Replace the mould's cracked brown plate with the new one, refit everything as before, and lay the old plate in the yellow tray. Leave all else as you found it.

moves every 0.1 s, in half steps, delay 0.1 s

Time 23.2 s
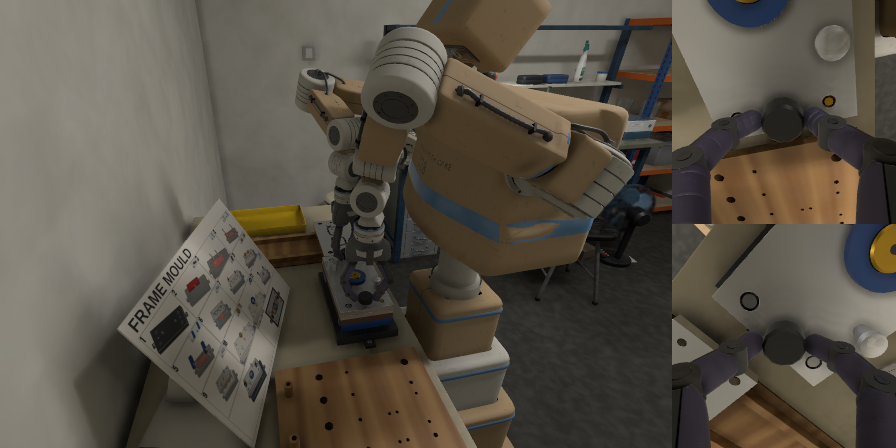C528 R506628448500600500444500417029t500477646i500523647e487534491 L515628403500600500600500502029t500522647i500476647e521515368

R502498500500492500500t500530485i500456474 L502498498500492500500t500460474i500554459
R504498501500450500500t500540476i500446459e503488497 L502496500500452500500i500553461e498502498
R504496501500406500500 L500496498500406500500i500553461
R504496501500384500500 L500496498500384502500t500462476
R502496500500380500500 L502496498498378500500
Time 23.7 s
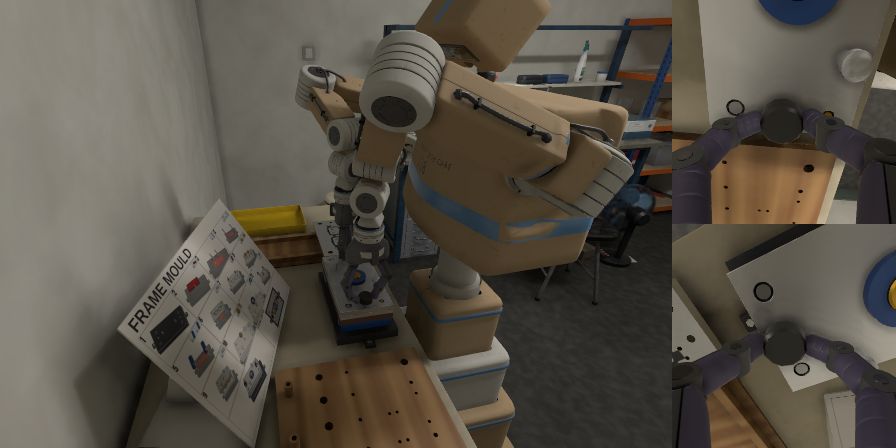C528 R505628448500600500486500401024t500480645i500521646e487533490 L515628403500600501589500545024t500519645i500478646e521516367

R502494498500380500500i500446459e505482495 L502494498498378500500e495512487
R504494499500380500500 L503494497500378500500
R504496501500382500500 L505496497500380502500
R504496501500378500500 L505496497500378500500e497512487
R504496501500378502500 L505496497500378500500
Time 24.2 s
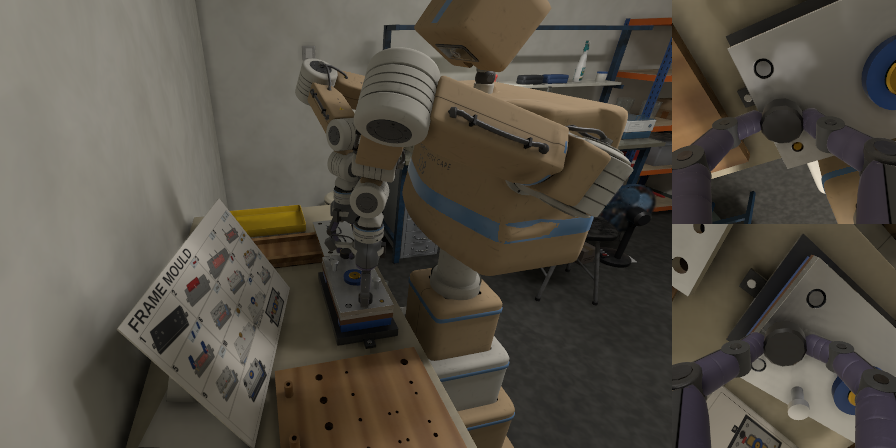C528 R505628448501600500581499441024t500480645i500521646e488529489 L515628403500600500502500600024t500519645i500478646e519520364

R504496501500378502500e508480491 L504496499500378500500
R504496501502382500500 L506496499500380500500
R504496501502380500500 L506496499500378500500
R504496501500380500500 L506496499500380500500
R503496503500378500500 L506496501500378500500e496516489
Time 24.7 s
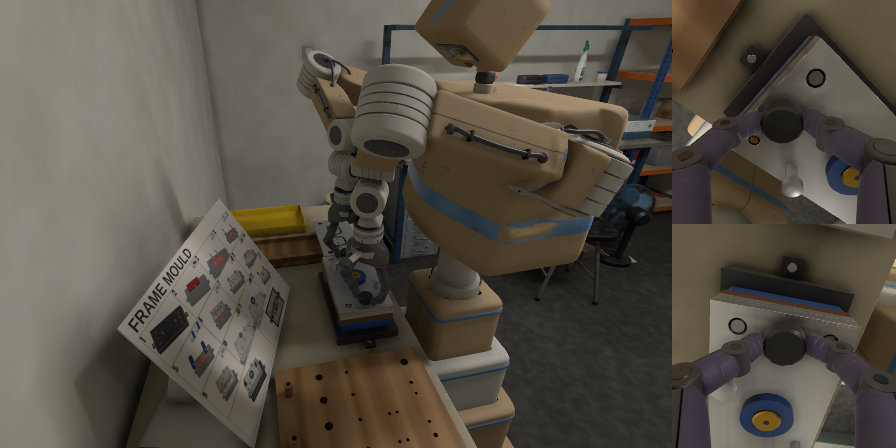C528 R505628447500600501594500535024t500480645i500521646e490525487 L514628403500600500417500556024t500519645i500479646e518524361

R502496502500380500500e507484495 L506496501500380500500
R502494502500382500500 L506494501500382500500
R502496502498380500500 L505496503500380500500
R502496502498380500500e509484494 L505496503500380500500e498514491
R502494502500378502500 L505494503500378500500
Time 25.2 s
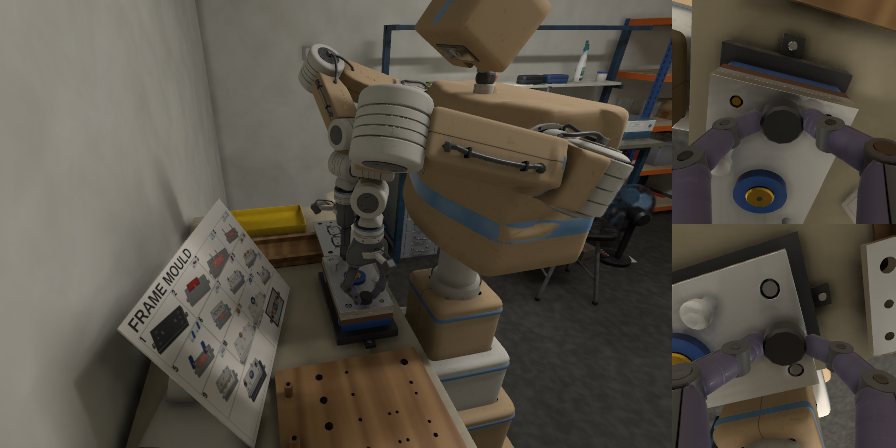C528 R506628447501600500500500600024t500480645i500521646e492522486 L515628402500600499418500443024t500519645i500479646e517528358

R502496500500380502500 L503494503500378500500
R502496500500378500500 L503496505502378500500e498514491
R502494500500380500500 L503496505500380500500
R502496500500378500500 L501494504500378500500
R500496500498378498500t500530485i500455473e509486494 L502496502500378500500t500470484i500544474
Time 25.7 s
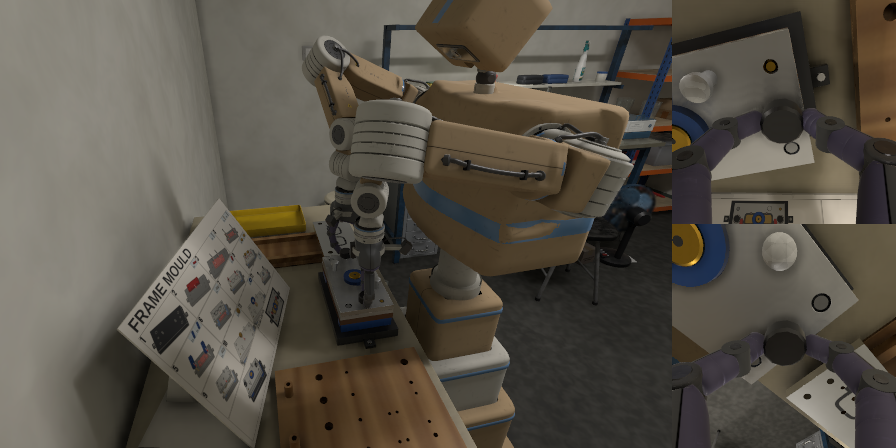C528 R506628448499600501411499546024t500480645i500521646e495518483 L515628402501600500514500401024t500519645i500479646e516532357

R502496500500380498500t500511496i500482494 L502496502500378502500t500489496i500517494
R502496500500396500500t500499500i500501500 L502496502500396502500t500501500i500499500
R502496500500478500500t500497500i500503500 L500496502500478500500t500503500i500497500e500496498
R502496500500564500500t500496500i500504500 L500496500500564500500t500504500i500496500
R502496500500610500500 L502496500500610500500
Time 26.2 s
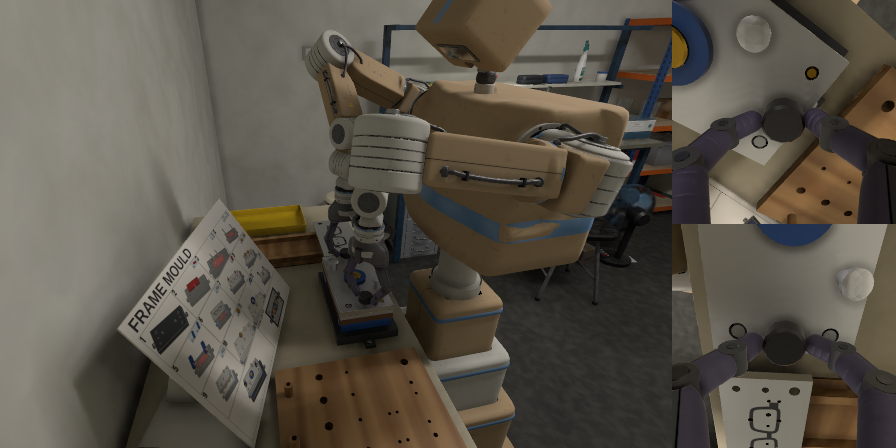C528 R506628448500600500401500485030t500477645i500523647e497515481 L515628402500600500570500428030t500523646i500476646e516535355

R502498502500620500500e490514510 L504498501500620500500
R502498500500620500500t500499500i500502500 L502498500500620500500t500502500
R502498500500620502500t500498501i500502500 L502498500500620500500t500502500e503482507
R502498500500618502500 L502496500500620500500i500499500
R504498501500620500500 L504496501500620500500t500502501i500499501
